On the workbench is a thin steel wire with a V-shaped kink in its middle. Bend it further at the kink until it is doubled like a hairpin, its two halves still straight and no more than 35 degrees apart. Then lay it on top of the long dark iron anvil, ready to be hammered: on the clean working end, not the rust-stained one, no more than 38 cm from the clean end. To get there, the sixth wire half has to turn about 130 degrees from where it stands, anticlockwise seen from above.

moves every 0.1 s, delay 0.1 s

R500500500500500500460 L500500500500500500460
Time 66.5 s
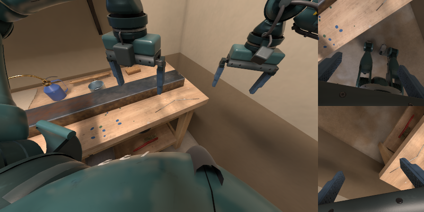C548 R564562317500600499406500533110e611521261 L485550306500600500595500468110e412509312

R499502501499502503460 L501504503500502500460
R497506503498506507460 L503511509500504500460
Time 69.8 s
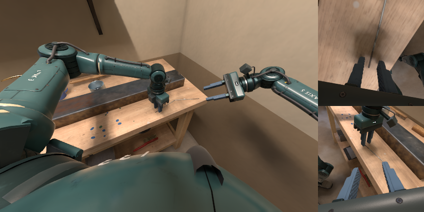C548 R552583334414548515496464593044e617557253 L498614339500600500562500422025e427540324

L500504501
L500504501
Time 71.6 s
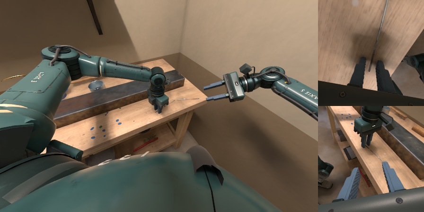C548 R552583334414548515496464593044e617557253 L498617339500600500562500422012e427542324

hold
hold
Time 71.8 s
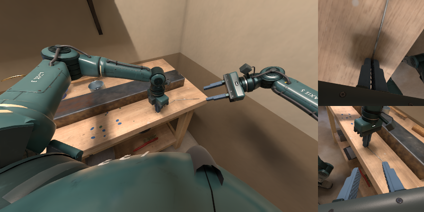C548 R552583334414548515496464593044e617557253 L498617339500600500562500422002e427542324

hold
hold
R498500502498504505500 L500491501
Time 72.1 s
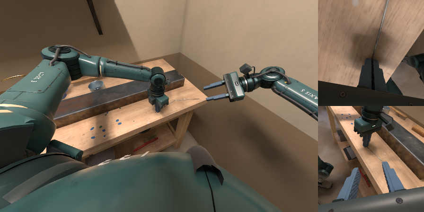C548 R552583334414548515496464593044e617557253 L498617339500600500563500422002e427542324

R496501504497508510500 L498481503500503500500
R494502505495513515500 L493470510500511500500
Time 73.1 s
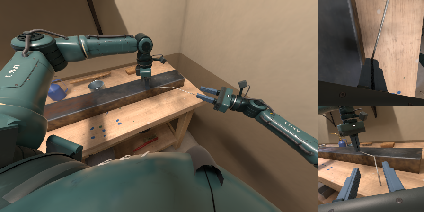C548 R547585341416501555555498584044e616578239 L483592361500600500505500400002e420533322

L497499504500503500500
R500500500500500500500
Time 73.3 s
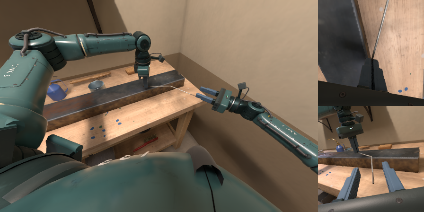C548 R547585341418500557557500582044e615579239 L482592362500600500502500400002e420533322

hold
hold
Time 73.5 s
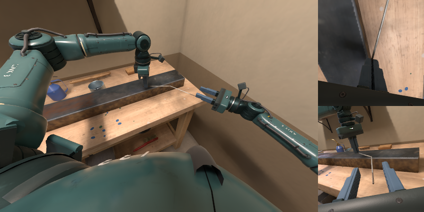C548 R547585341417500556556500583044e616579239 L482592362500600500502500400002e419533322

R490508504500499500490
R481515509500499500482
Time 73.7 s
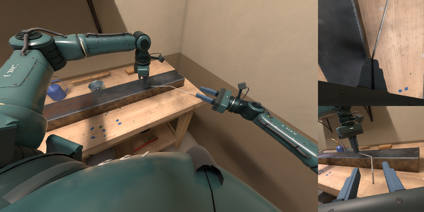C548 R545586342417500556556500583044e615579240 L482592362500600500502500400002e419533322

R471517515500499500500
R469513519500500500478
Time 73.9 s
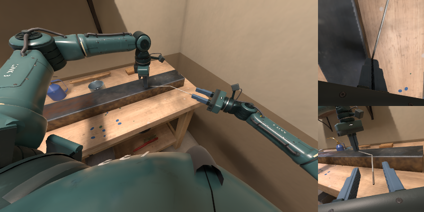C548 R540590345417500555555500583044e611582244 L482592362500600500502500400002e420533322

R472508517
R481504512500500499460
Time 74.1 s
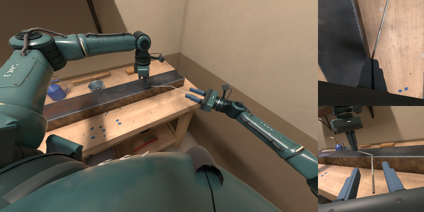C548 R534592349417500555555500583043e606584248 L482592362500600500502500400002e420533322

R489501507500500500460 L500500500
R494501504500500500466
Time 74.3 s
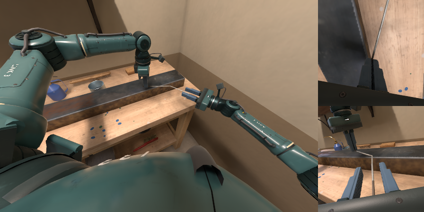C548 R531592350417500555555500583025e605584250 L482592362500600500502500400002e420533322

R498501502
hold
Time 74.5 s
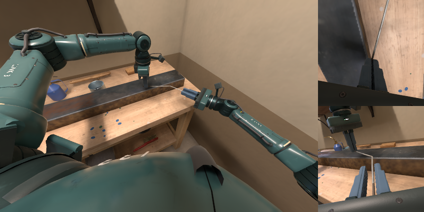C548 R530592351417500555555500583007e604584251 L482592362500600500502500400002e420533322

hold
hold
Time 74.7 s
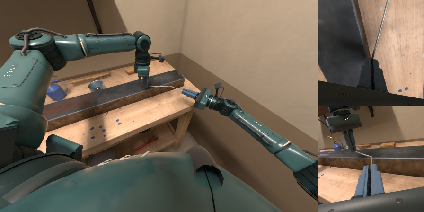C548 R530592351417500555555500583003e604584251 L482592362500600500502500400002e420533322

R498500498500504500500 L500500496500496500500
R496500495500508500500 L501500491500491500500
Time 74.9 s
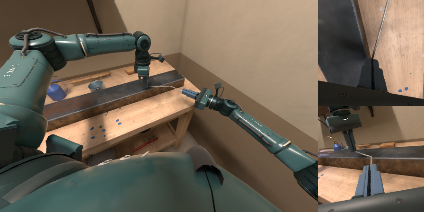C548 R530592350418500557557500582003e604585250 L482592361500600500503500400002e419533321

R495500494500514500500 L503500483500485499500
R493499495500521500500 L506500478500480499500
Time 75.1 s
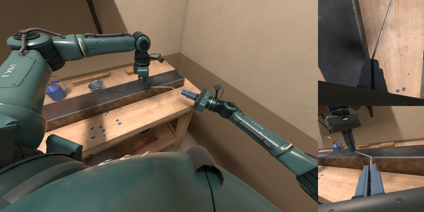C548 R529592348420500560560500580003e606585248 L481592359499600501511501401003e418533321

R491499496500525500500 L509500476499478499500
R489499496501525501500 L511499476499478498500
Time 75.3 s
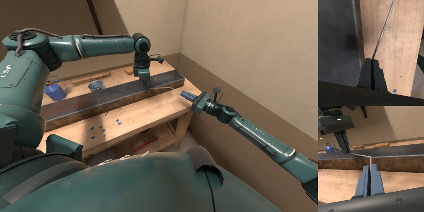C548 R528592347429501571571500571003e607586244 L482592355498600501524502403002e417532320

R488499496501525501500 L513500476499478498500
R487499496501524501500e482520497 L514500477499478498500e502496500
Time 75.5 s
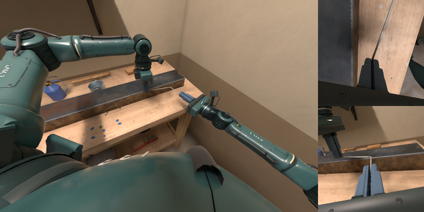C548 R526592345441501581581500559003e606589243 L483592350498600501538502407002e416532320

R487499496501523501500e476523499 L516499478499478497500
R486499497500523501500e469526500 L517500478499478498500
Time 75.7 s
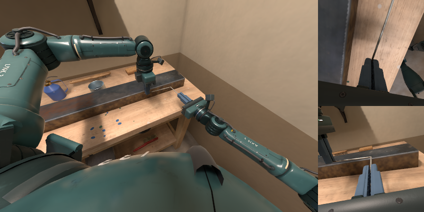C548 R524592344453500588588499547003e602593242 L486592346498600501550502414002e417531320

R485499497500522500500e464526503 L519500480499478498500
R485499497501522500500e459526504 L519499481499478497500
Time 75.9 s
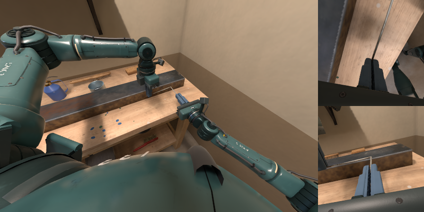C548 R522592344467501594594499533003e597597242 L488593342498600501562502421002e419531321

R485498498501521501500e455526504 L520499483500478497500
R485498498501521501500e451523504 L522499484500478497500
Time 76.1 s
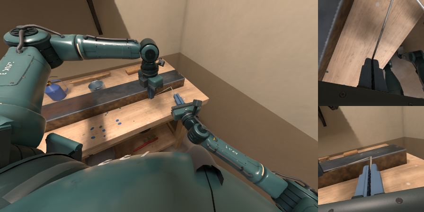C548 R520592343481500598598499519003e589602243 L491592339498600500572502431002e420530322

R484499499500521501500 L523500485500478498500
R484499499500520501500 L523500487500479498500
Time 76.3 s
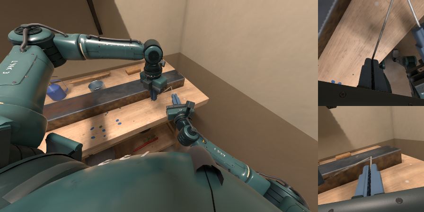C548 R517592343495500600600500505003e579606244 L495592336498600500581502442002e423530322

R486499499501517500500 L520500490500483497500
R489498498501512500500 L515499494500487497500
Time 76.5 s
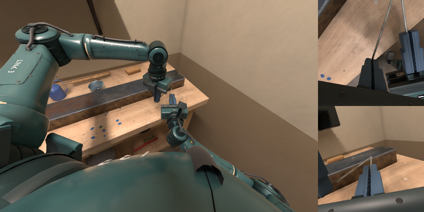C548 R515592343507500600600499493003e571608245 L498593334498600500587502451002e426530323

L510499497500492498500
R496499498500501501515
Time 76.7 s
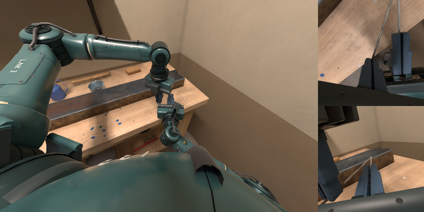C548 R514592343511500599599499489003e568608246 L500592333498600500589501455002e427530324

R499499499500496501500
R502500499500494500500
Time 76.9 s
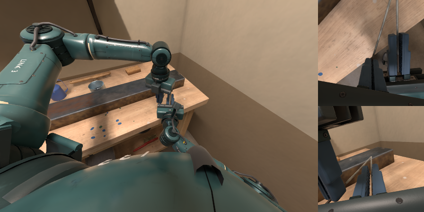C548 R514592343507500600600500493017e569608245 L501592333499600500590500457002e427530324

R504500499500496500500
L501500500
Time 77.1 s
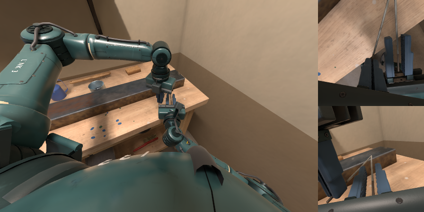C548 R515592343504500600600500496018e572608245 L501592333500600500591500458002e427530324

hold
hold
hold
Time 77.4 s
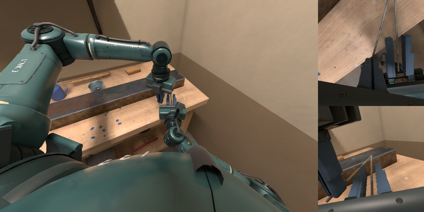C548 R515592343504500600600500496018e572608245 L501592333500600500591500458002e428530324

hold
R500501492 L500499509
R499502483 L500498520
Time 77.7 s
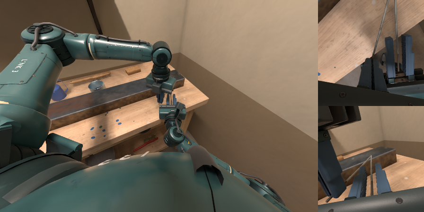C548 R515592342504500600600500496018e572608244 L501592334500600500590500457002e428530324

R499503476 L501496532
R499503475 L500495542501502500500e509499502
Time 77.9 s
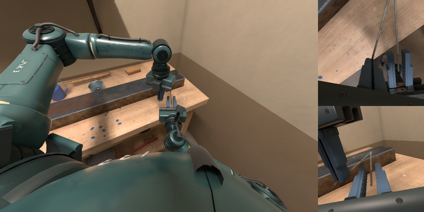C548 R515593337504500600600500496018e573609241 L501591340500600500590500457002e429530324

R500503480 L495496548501511500500e509499502
R500502486500500500526 L488498549501521500500
